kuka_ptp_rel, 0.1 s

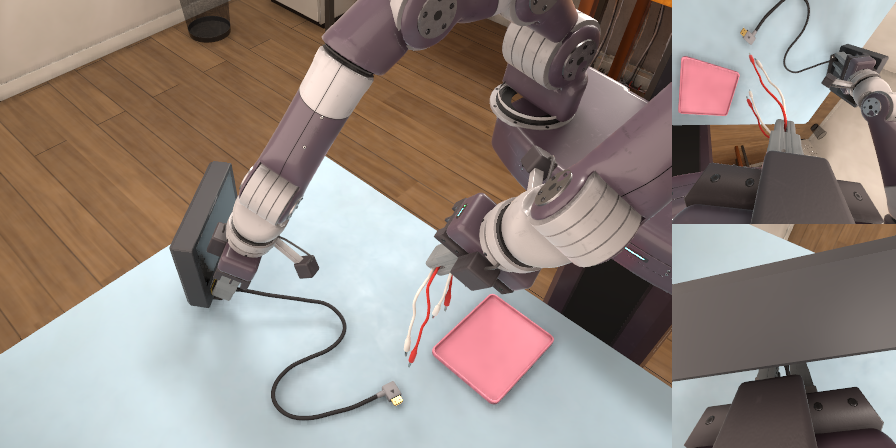R joints 3 39 33 71 -39 24 76, 579 -275 57, 28 -27 -92, -71 -71 -1, 19. L joints -15 10 19 107 50 45 1, 402 -27 238, 1 -57 -82, 40 -75 52, 3. Torso joints 695. Base. Camera 741 243 762, -38 -55 -74, -82 58 -1

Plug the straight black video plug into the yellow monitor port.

R: PTP_REL {A1 0.02, A2 0.07, A3 -0.04, A4 -0.04, A5 0.06, A6 0.01, A7 -0.07}
R: GRIP(35.6)
L: PTP_REL {A1 -0.01, A2 0.06, A3 -0.01, A4 -0.05, A5 -0.02, A6 0.01, A7 0.04}
L: GRIP(0.0)
